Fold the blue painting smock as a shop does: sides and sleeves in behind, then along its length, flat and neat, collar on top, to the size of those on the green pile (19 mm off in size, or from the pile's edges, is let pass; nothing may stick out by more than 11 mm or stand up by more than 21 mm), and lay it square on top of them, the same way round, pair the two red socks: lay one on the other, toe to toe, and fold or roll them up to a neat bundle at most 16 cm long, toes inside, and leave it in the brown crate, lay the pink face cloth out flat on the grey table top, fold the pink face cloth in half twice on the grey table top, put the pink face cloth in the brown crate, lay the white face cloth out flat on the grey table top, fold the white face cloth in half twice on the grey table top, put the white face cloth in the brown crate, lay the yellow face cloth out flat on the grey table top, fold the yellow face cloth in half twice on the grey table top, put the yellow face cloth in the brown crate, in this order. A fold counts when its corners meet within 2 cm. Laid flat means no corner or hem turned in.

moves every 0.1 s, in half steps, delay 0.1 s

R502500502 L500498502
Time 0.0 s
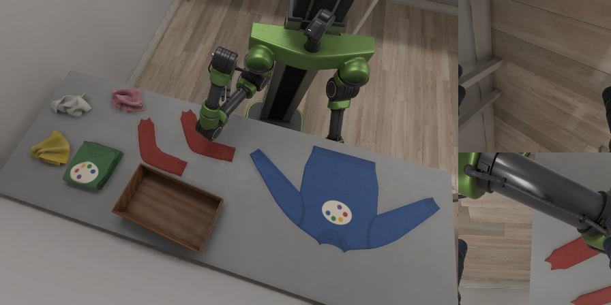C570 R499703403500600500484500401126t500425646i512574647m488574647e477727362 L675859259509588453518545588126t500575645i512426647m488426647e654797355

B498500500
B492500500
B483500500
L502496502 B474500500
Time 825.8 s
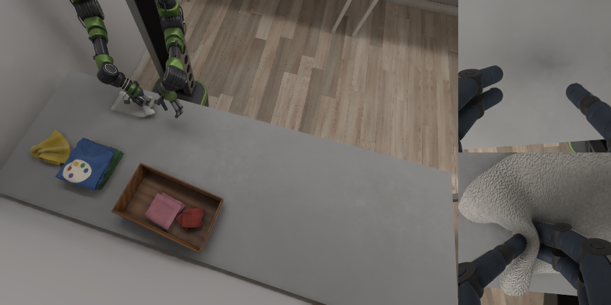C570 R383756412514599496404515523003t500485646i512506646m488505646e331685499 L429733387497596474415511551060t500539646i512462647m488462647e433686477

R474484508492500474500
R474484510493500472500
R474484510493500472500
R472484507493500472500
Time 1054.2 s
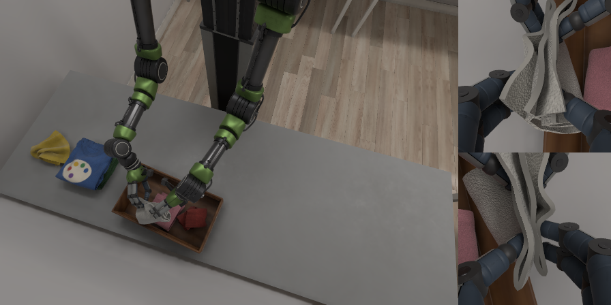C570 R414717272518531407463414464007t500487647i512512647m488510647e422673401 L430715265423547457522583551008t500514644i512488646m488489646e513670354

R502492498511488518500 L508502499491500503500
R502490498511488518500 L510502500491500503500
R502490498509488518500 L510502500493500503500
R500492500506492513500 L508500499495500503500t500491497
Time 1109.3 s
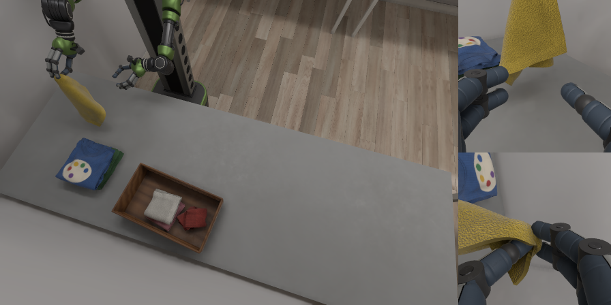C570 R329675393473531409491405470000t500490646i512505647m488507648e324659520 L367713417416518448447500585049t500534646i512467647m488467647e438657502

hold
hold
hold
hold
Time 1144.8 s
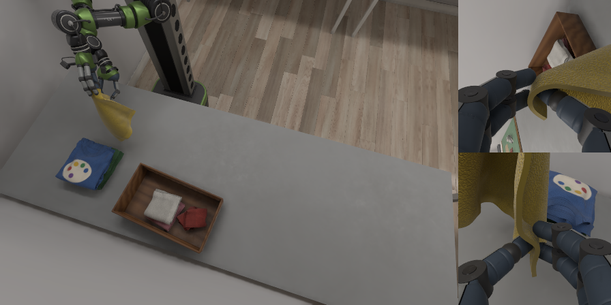C570 R357715392494543410406466491000t500492647i512507648m488506647e323659520 L370674372519539410490592538000t500509646i512493647m488493648e423659470

R476492510501490518500 L505504505505534505500
R476492508503490517500 L505504507505536505500
R476492508503490517500 L507504505505536505500
R474490508503490519500 L507502505505536505500
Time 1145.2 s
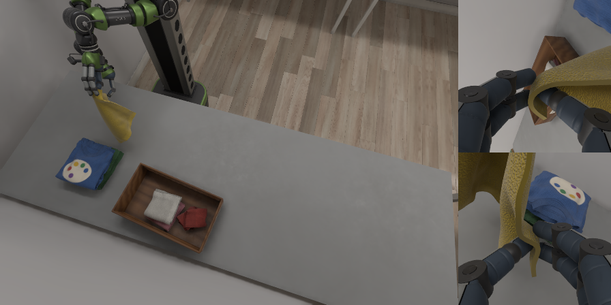C570 R353714394495543410411457484000t500492647i512507648m488506647e324659523 L370675373498543410496590543000t500509646i512493647m488493648e429660474

R472486507501490518500 L507504505505534505500
R472484507501490518500 L505504505505536505500
R470484507501490518500 L505504505505536505500
R470484507501490518500 L505502505508536503500
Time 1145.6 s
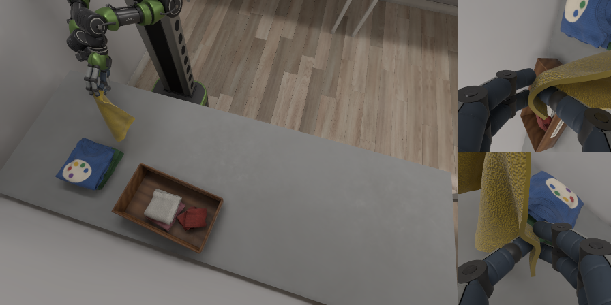C570 R347712395496543410419446477000t500492647i512507648m488506647e325659525 L371676374474546415504589546000t500509646i512493647m488493648e434660479

R470484507501490518500 L505504505508534503500
R473480505501490516500 L505504505506526503500
R471476503503490517500 L505504505504518503500
R471474503503490519500 L503504507502514502500
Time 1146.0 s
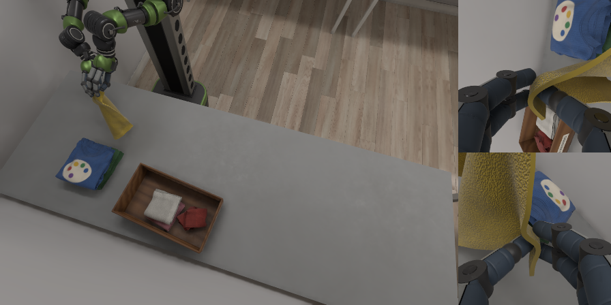C570 R343709396498544410426439472000t500492647i512507648m488506647e325658526 L371677374460548422510587548000t500509646i512493647m488493647e434660480

R471474503501490518500 L503504507502512502500
R473476505501490518500 L503504505502512502500
R473472503501490518500 L503504505502510502500
R473468501503490521500 L503504505502508500500
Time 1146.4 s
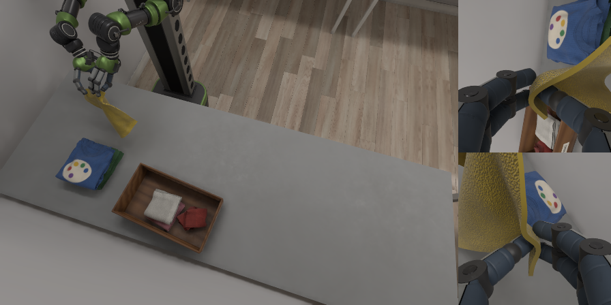C570 R338705396499544410435431467000t500492647i512507648m488506647e326658526 L371678375453548426513587548000t500509646i512493647m488493647e434660481

R474462498502488523500 L503506507
R474458498502488523500 L503506507
R474458498502486523500 L503506509
R474456498502486525500 L503506509
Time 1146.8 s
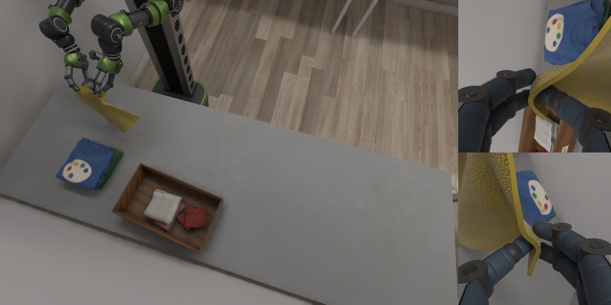C570 R333698395499545411448424462000t500492647i512507648m488506647e327659525 L372679376452549427514586549000t500509646i512493647m488493647e435660481

R474456496502486525500 L503506509
R479458494502488525500 L503506507
R483460495502488525500 L503506507
R487462494504486525500 L503506507
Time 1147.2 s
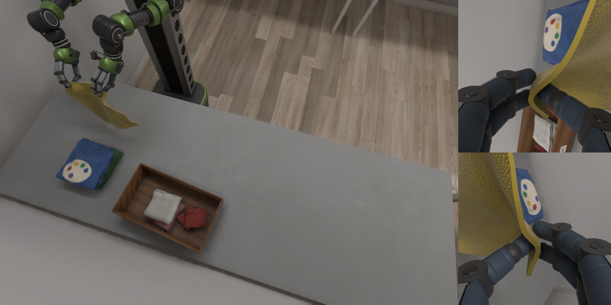C570 R328691394500546411463418457000t500492647i512507648m488506647e328659522 L372680377452549427514586549000t500509646i512493647m488493647e435660483

R489462494504486523500 L503506509
R489462494502486523500 L503506509
R490464496502488523500 L503506507
R492474497501492516500
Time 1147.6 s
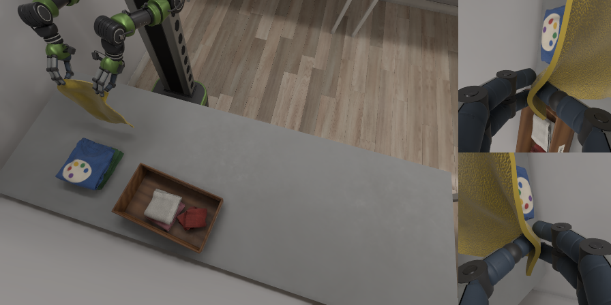C570 R326684393501548412480414453000t500492647i512507648m488506647e327659519 L372682378452549427514586549000t500509646i512493647m488493647e436660484

hold
R500496502
hold
hold
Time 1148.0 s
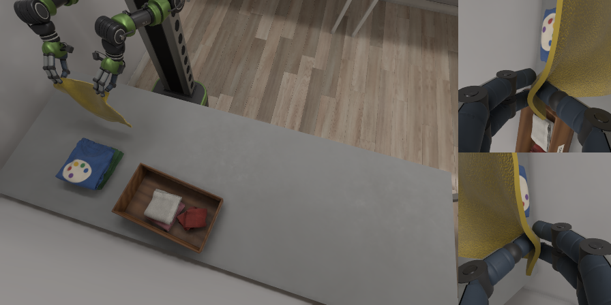C570 R325682393501549413486414452000t500492647i512507648m488506647e327660517 L373682378452549427514586549000t500509646i512493647m488493647e436660484

hold
hold
L499498504
hold
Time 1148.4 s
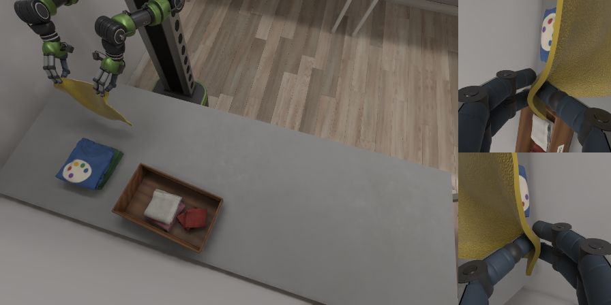C570 R325682393501549413486414452000t500492647i512507648m488506647e327660517 L373682378452549427514586549000t500509646i512493647m488493647e436660484

hold
hold
hold
hold
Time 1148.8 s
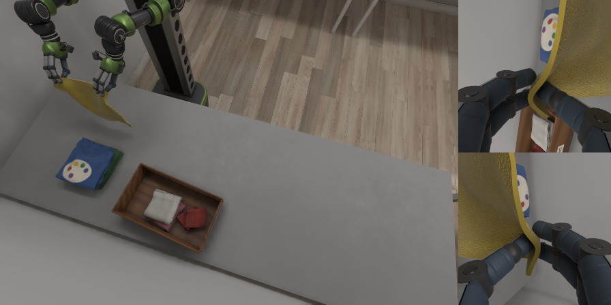C570 R325682393501549413486414452000t500492647i512507648m488506647e327660517 L372682378452549427514586549000t500509646i512493647m488493647e436660484

hold
hold
hold
hold
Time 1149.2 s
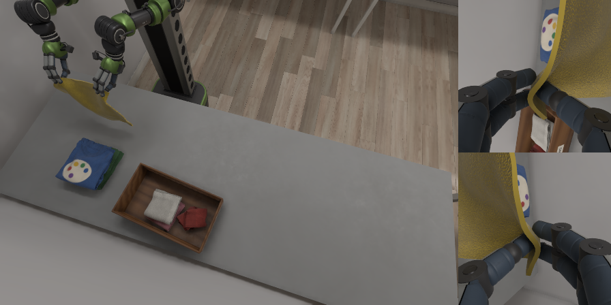C570 R325682393501549413486414452000t500492647i512507648m488506647e327660517 L372682378452549427514586549000t500509646i512493647m488493647e436660484

R500500502 L502500502
R500508502e500510500 L502508502e502510502
R500524502e500526500 L502524502e502526502
R502544502e500542500 L502542502e502542502
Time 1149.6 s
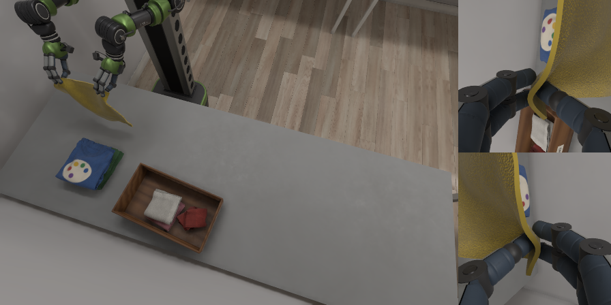C570 R325684393501549413486414452000t500492647i512507648m488506647e327661517 L373684378452549427514586549000t500509646i512493647m488493647e436661485

R502556502e500550502 L500556502e502550502
R502560502e500552502 L500560502e502552502
R500556502e500552502 L500556502e502552502
R500550502e500550500 L502550502e500550502
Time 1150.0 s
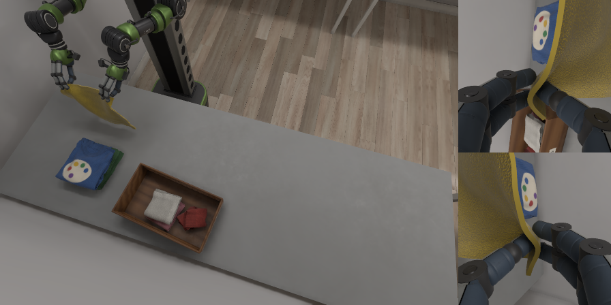C570 R325693393501549413485414452000t500492647i512507648m488506647e327668517 L372693378452549427514586549000t500509646i512493647m488493647e436668485

R500538502e500550498 L502538502e500550500
R502522502e501536496 L502522502e498536498
hold
L500500502
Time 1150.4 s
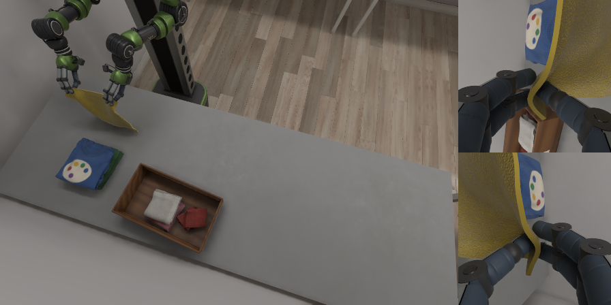C570 R325700393501549413485414452000t500492647i512507648m488506647e327677517 L373699378452549427514586549000t500509646i512493647m488493647e436677485

hold
hold
hold
R502502511500498500500 L506504511
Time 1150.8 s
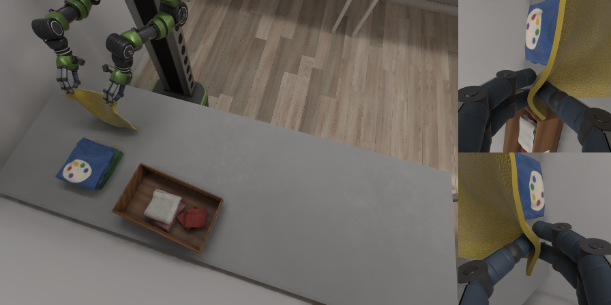C570 R325699393501549413486414452000t500492647i512507648m488506647e327677517 L373699378452549427514586549000t500509646i512493647m488493647e436677485

R503506521502498498500 L511506520502500498500
R503510527504498499500 L514510527
R505512529504500499500 L513510529504500499500
R507518532504500499500 L513518531
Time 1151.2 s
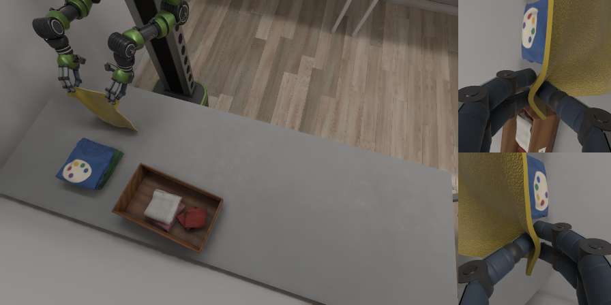C570 R326701396502550414485415450000t500492647i512507648m488506647e327677520 L374701382452550428515585550000t500509646i512493647m488493647e438677488

R508524534 L513524533504500499500
R510528534502500498500 L510528534
R510530536502500500500 L510530536
R512530537504500501500 L510530536502500500500
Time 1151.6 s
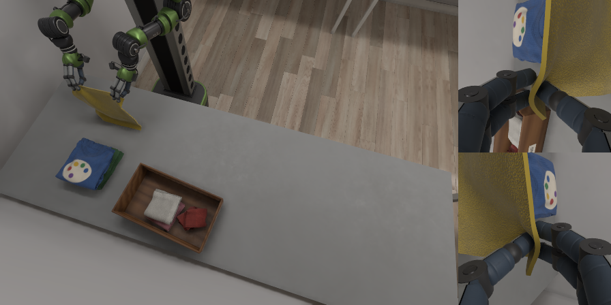C570 R327705402502552414485416449000t500492647i512507648m488506647e327676524 L376705387452552429515584551000t500509646i512493647m488493647e440676492

R512530537 L512532539
R512530537502500498500 L512530537502500498500
R510532536502500498500 L512530537502500498500
R510530534502500498500 L510530534504500499500
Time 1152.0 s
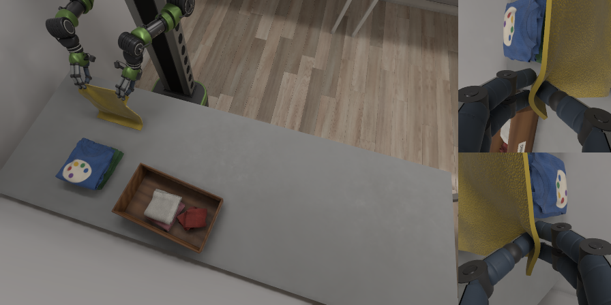C570 R329711408502553415484416447000t500492647i512507648m488506647e327675531 L378711393453553430515584553000t500509646i512493647m488493647e444675497

R509532532 L511532532
R509532530504500499500 L509532530504502499500
R509532530 L509532530
R509532530504498499500 L509532530502500498500
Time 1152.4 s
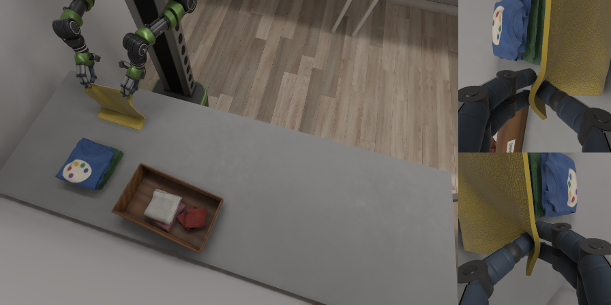C570 R331717413503555416484418446000t500492647i512507648m488506647e327673536 L380717399453555431516582554000t500509646i512493647m488493647e447673502

R509532532 L509534530504500499500
R509532530502500498500 L509532530
R509532530504500499500 L509532530
R509532530 L509532530502500498500
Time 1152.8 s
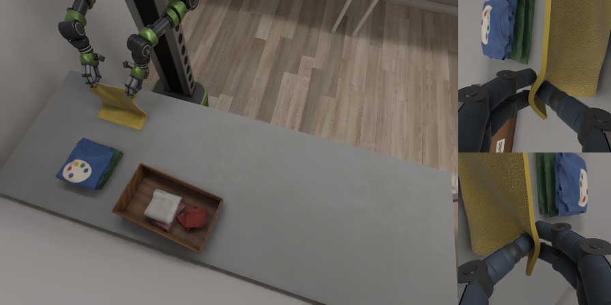C570 R332723419503556417483419444000t500492647i512507648m488506647e326672540 L381723404453557432517581556000t500509646i512493647m488493647e449672505

R509534530 L509534530504500499500
R509536530502500500500 L511536532504500499500
R509540532504500499500 L511540532504500499500
R509542532504500499500 L511542532504500499500
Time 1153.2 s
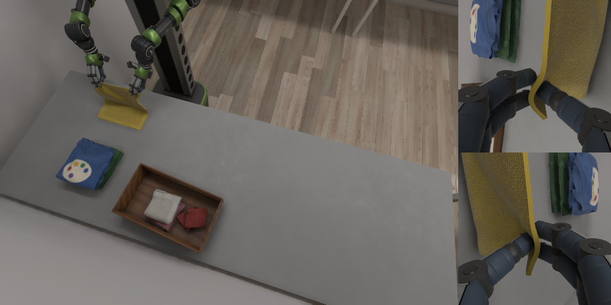C570 R334729424503558418483420442000t500492647i512506648m488506647e325670544 L383729410453558433517580558000t500509646i512493647m488493647e452670508

R509542532504500499500 L509544532504500499500
R511542532504500499500 L509542530504500499500
R509542532504500499500 L509542530
R509542532504500499500 L511542530504500499500
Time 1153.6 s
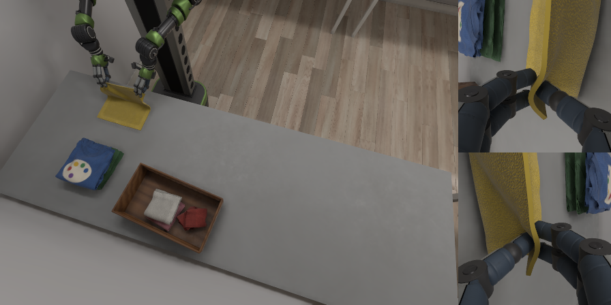C570 R336737430504560420483422440000t500492647i512506648m488506647e324669547 L384737415454560435518578560000t500509646i512493647m488493647e455669509

R509542530504500499500 L511542532504500499500
R509542528504500499500 L509540530506500499500
R508540526506500499500 L508538526
R506538525506500499500 L506538521506500499500
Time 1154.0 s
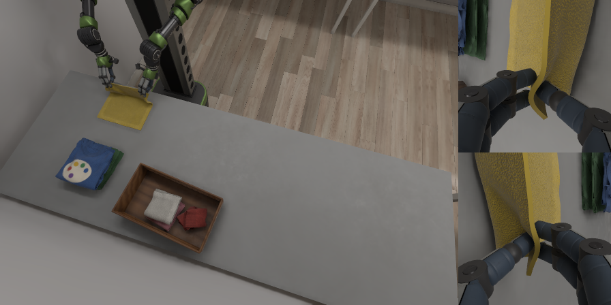C570 R337746436504562422482424438000t500492647i512506648m488506647e322668549 L386746421455562437518576562000t500509646i512493647m488493647e457668510

R506536523506500499500 L506536521
R506536523507500497500 L506536523507502497500
R506532521 L506534521
R506522515 L506524515504500499500
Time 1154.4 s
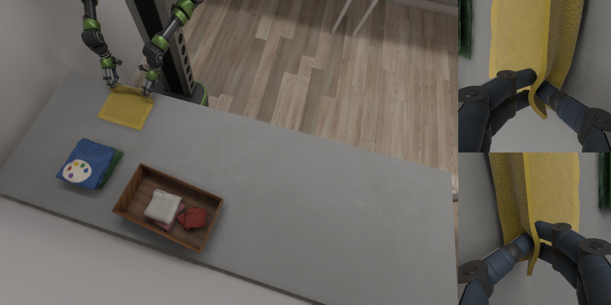C570 R338751439505565424481426435000t500492647i512506648m488506647e321668549 L387751425455565439519574564000t500509646i512493647m488493647e458668510

hold
hold
R500500500
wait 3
R500500498 L498500498
R498500498
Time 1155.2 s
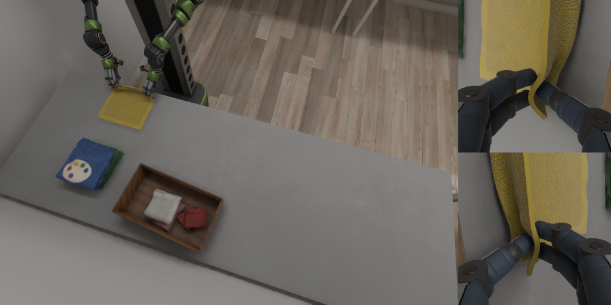C570 R339754441505565424481426435000t500492647i512506648m488506647e320668549 L388754426455566439519573565000t500509646i512493647m488493647e458668510

hold
hold
R500500500
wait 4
R503502507 L503502507498500500500
